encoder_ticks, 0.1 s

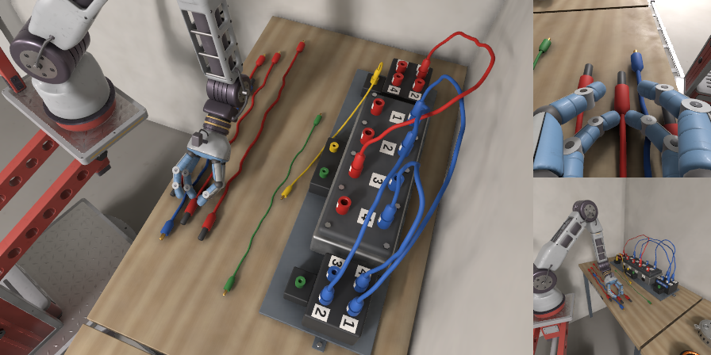R joints 61 38 133 -73 59 -99, 291 -408 29, -80 -26 -54, -30 95 -2, 33, tips 18 -25 147, 18 24 147, -18 10 144, -18 -10 144. Torso joints 361. Base. Camera 30 -827 852, 41 34 -85, 64 -77 1
2739,2481,3559,1212,2722,924,33,18,-25,147,18,24,147,-18,10,144,-18,-10,144,361,0,0,2048

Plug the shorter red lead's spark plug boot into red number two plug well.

2743,2449,3571,1214,2714,915,33,18,-25,147,18,25,146,-18,-8,135,-18,8,135,361,0,0,2048
